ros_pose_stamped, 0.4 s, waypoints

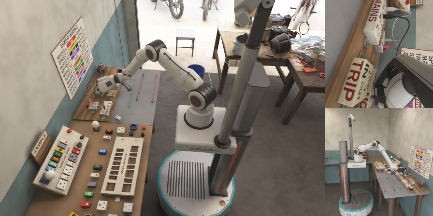R 797 -367 50, 70 -45 -55, 56 83 4, 0, tips 19 57 153, 26 80 158, 9 64 89, -14 61 80, -31 59 72. Base. Camera 186 869 1132, 7 -70 -71, -100 -9 0
pose: {position: {x: 0.7967, y: -0.3674, z: 0.0498}, orientation: {x: 0.268, y: 0.839, z: -0.124, w: 0.457}}
gripper: {position: 0.0000}
thumb: {thumb_x: 0.0187, thumb_y: 0.0569, thumb_z: 0.1533}
index: {index_x: 0.0257, index_y: 0.0803, index_z: 0.1575}
middle: {middle_x: 0.0094, middle_y: 0.0643, middle_z: 0.0893}
ring: {ring_x: -0.0143, ring_y: 0.0611, ring_z: 0.0796}
little: {little_x: -0.0311, little_y: 0.0593, little_z: 0.0724}
base: {forward: 0.0000, left: 0.0000, turn_left: 0.000}

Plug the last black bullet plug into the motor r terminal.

pose: {position: {x: 0.7989, y: -0.3682, z: 0.0585}, orientation: {x: 0.267, y: 0.839, z: -0.129, w: 0.456}}
thumb: {thumb_x: 0.0287, thumb_y: 0.0846, thumb_z: 0.1363}
index: {index_x: 0.0322, index_y: 0.0517, index_z: 0.1377}
middle: {middle_x: 0.0094, middle_y: 0.0643, middle_z: 0.0894}
ring: {ring_x: -0.0141, ring_y: 0.0611, ring_z: 0.0792}
little: {little_x: -0.0303, little_y: 0.0593, little_z: 0.0727}
base: {forward: 0.0000, left: -0.0001, turn_left: 0.000}
